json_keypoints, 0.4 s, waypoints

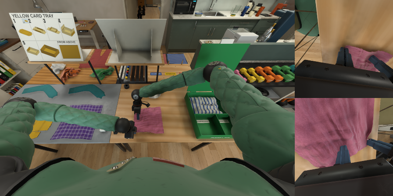R 503 78 17, -47 0 -88, -88 0 47, 0. L 387 100 16, 14 -21 -97, 99 0 14, 2. Base. Head 0 52. Camera 138 3 764, 61 0 -79, 0 -100 0
{"right": {"points": [559.4, 78.3, 122.5, 511.8, 78.3, 11.8, 494.2, 78.3, 21.2]}, "left": {"points": [370.0, 125.8, 132.5, 397.6, 100.2, 18.0, 375.9, 100.3, 14.9]}, "base": [0.0, 0.0, 0.000], "head": [0.002, 0.906]}

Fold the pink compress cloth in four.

{"right": {"points": [581.4, 82.2, 121.4, 533.9, 82.2, 10.8, 516.2, 82.2, 20.2]}, "left": {"points": [370.1, 125.8, 131.8, 398.5, 100.3, 17.4, 374.8, 100.4, 14.0]}, "head": [0.000, 0.905]}
